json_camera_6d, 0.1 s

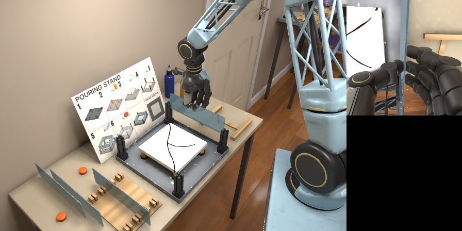R 92 -44 1206, 9 72 69, 64 -57 51, 0, tips 0 -12 174, 30 8 177, 0 9 177, -30 9 177. Base. Camera 897, 0 -78 -62
{"arm": {"position": [0.092, -0.044, 1.206], "rotation": [-0.762, -0.398, 0.510, 0.642, -0.569, 0.514], "gripper": 0.000, "thumb": [0.000, -0.012, 0.174], "index": [0.030, 0.008, 0.177], "middle": [0.000, 0.009, 0.177], "ring": [-0.030, 0.009, 0.177]}, "base": [0.000, 0.000, 0.000]}

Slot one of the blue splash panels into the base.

{"arm": {"position": [0.092, -0.022, 1.224], "rotation": [-0.762, -0.399, 0.510, 0.642, -0.569, 0.514], "gripper": 0.000, "thumb": [0.000, 0.011, 0.162], "index": [0.030, -0.004, 0.171], "middle": [0.000, -0.003, 0.172], "ring": [-0.030, -0.005, 0.171]}, "base": [0.000, 0.000, 0.000]}
